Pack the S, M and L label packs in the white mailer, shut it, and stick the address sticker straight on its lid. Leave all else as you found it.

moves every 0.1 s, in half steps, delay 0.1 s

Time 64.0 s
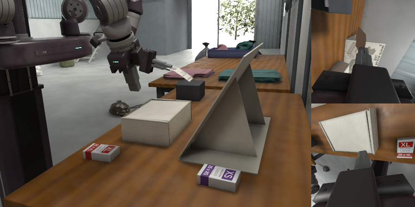C515 R483542441516591539465542416000e431438437 L511544539591526467525404491000e475462562

L459506372498502500500
L461504372
L459504372
L459504374500502500500
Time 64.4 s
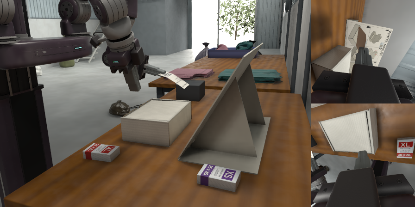C515 R483542441516591539465542416000e431438437 L503545510590526466524403491000e466465515

L459504374
L459504376500502500500
L461504376
L463504384
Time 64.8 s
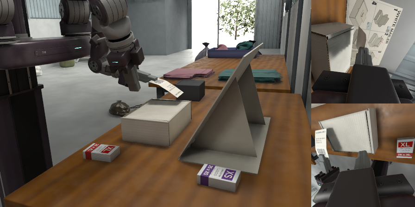C515 R483542441516591539465542416000e431438437 L495546487590526465524403490000e449464497

L475502428500502502500
L490500476
hold
L500498504
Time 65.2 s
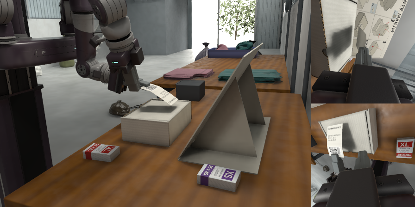C515 R483542441516591539465542416000e431438437 L490547470590526464524403490000e438463489

hold
hold
R528508524 L498518498
R559518545 L494538496500502500500
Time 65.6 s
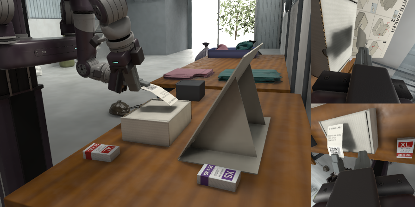C515 R483542441516591539465542416000e431438437 L490547470590526464524403490000e439463489

R575524555 L492546502
R573524555500498498500 L488542506
R567530557 L486536506
R561536557 L488528506
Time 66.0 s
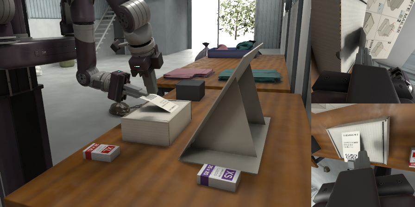C515 R498547452515591539466542416000e443448444 L489557470589526463524403490000e437474487

R547550557 L492514504
R533560554 L496504502
R514550534
R504532512
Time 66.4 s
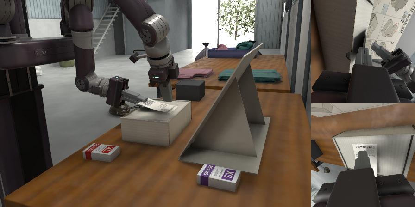C515 R507557462515591539466542416000e448457448 L488560471589526463524403490000e437476487

R498522502
R498520500
R498512502
R500508502
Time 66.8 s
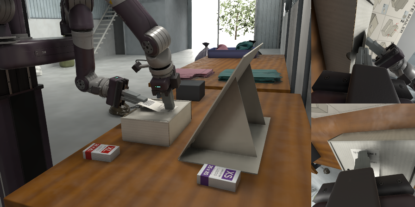C515 R507563464516591540466543416000e450462449 L488560471589526463524403490000e437476487

hold
hold
L498498502500500500514
hold
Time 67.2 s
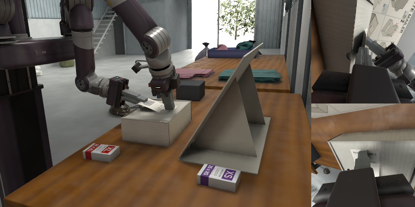C515 R507563464516590540466543416000e450462449 L488560471589526463524403490000e437476487

hold
hold
L490496506502500508500
L472492512508500522500
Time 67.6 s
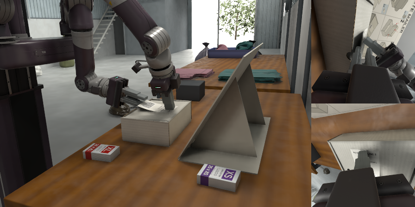C515 R507563464516590539466543416000e450462449 L487560471589527463524404489014e437475487

R498506502 L476484532512500530500
L503474564514500534500
R496500502490500504500 L529470586512500532523
R496488504478500510500 L541472592510500528500
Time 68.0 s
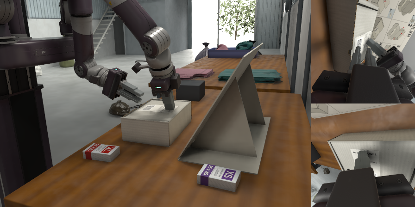C515 R507563464516590540466543416000e450463449 L484557478582545466542411482014e439462491

R488482508468500512526 L545474591510500524540
R474480514462500514500 L545472589510498520523
R462488516462500514500 L543472590510498520500
R462500516462500514500 L541474590510500520500
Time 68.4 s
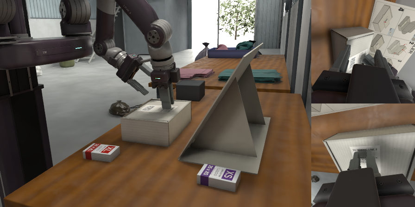C515 R504560466507598517463518409026e450455459 L495551498571564470559423476060e458443514

R472514512470500512500 L543474588508500520500
R486524506484500506500 L545474587508498520500
R496524500494500502500 L545474587510498522500
L543474586510500522500
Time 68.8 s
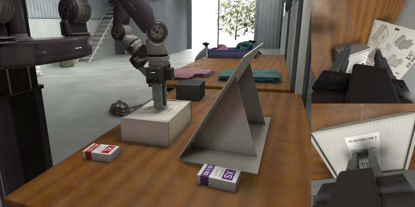C515 R499563468500600500463501407026e450456464 L503546515562574474568433472060e463434531

R494498498 L533478568508500516500
R494484500 L516490534
R478478506 L504496506502498502500
R450484519
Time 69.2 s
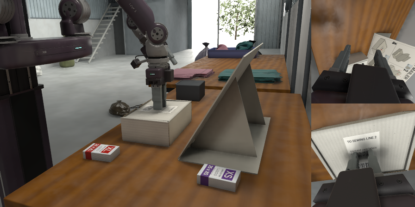C515 R499563468500600500463500407026e450456465 L510543528553582477575442468060e463427543

R444502521
R466518512
R488524504
hold
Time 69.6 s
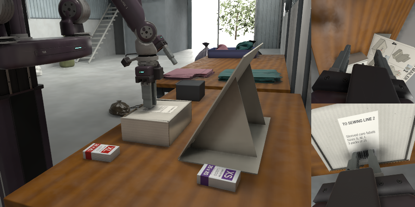C515 R490563471501600499463500407026e447452467 L509542528553582478576443469060e463427543

hold
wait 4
L498498498
hold
hold
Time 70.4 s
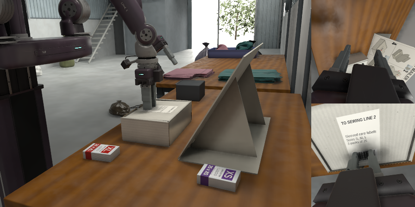C515 R490565471500600500463500407026e448453467 L510543528553582478576443469060e463427543

hold
R500476498
R496446494500500500517
R482426468
R463422442500500500518
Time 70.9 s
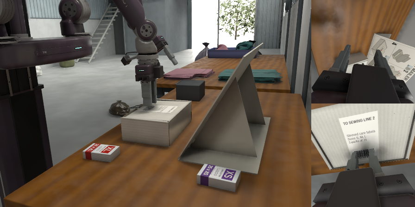C515 R491560471501600500463500407042e446449467 L510543528553582478576443469060e463427543

R457420426 L496498498
R459426428
R473454454
hold
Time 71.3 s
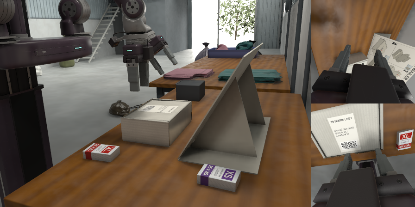C515 R483544457501600500463501407060e437434459 L510543528553582478576443469060e463427543

hold
R498498500
hold
hold
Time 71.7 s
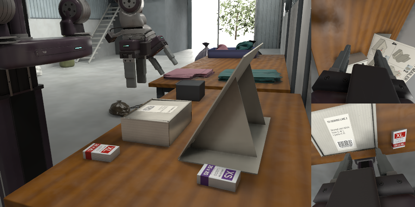C515 R482542456501600500463500407060e435433458 L510543528553582478576443469060e463427543

hold
hold
hold
hold
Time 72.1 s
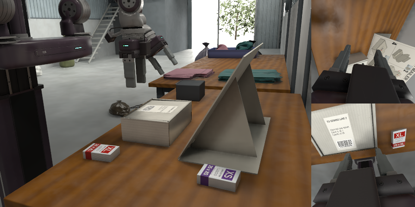C515 R482542455501600500463500407060e435433458 L510543528553582478576443469060e463427543

hold
hold
hold
hold
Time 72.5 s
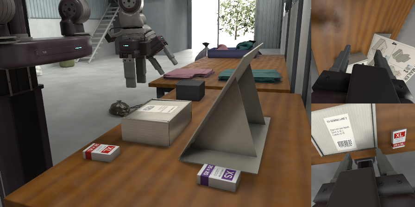C515 R482542455501600500463500407060e435433458 L510543528553582478576443469060e463427543

hold
hold
hold
hold
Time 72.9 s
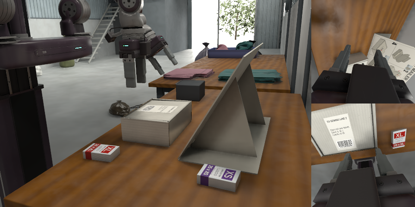C515 R482542455501600500463500407060e435433458 L510543528553582478576443469060e463427543

done
